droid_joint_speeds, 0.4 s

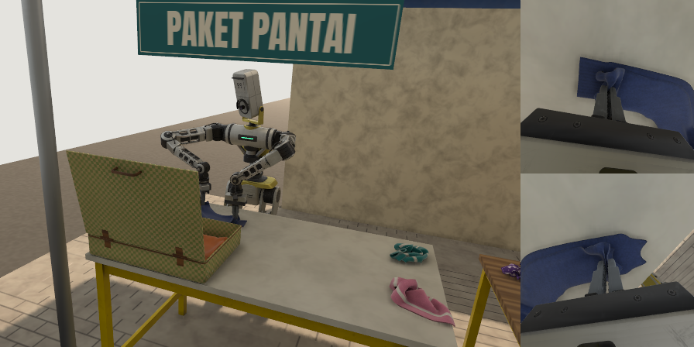R joints 81 50 -116 126 65 -68 129, 303 -181 39, -1 0 -100, -73 -68 1, 6. L joints 94 16 -127 99 89 -54 88, 394 61 38, 0 0 -100, 11 -99 0, 3. Torso joints 453. Base. Camera 2054 746 808, -91 -31 -28, -34 94 6

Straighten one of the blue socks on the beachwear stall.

[-0.10, -0.04, -0.04, -0.07, -0.12, 0.07, 0.03, 0.94, -0.15, 0.00, 0.03, -0.06, -0.13, -0.01, 0.03, 1.00, 0.005, 0.000, 0.000, 0.000]
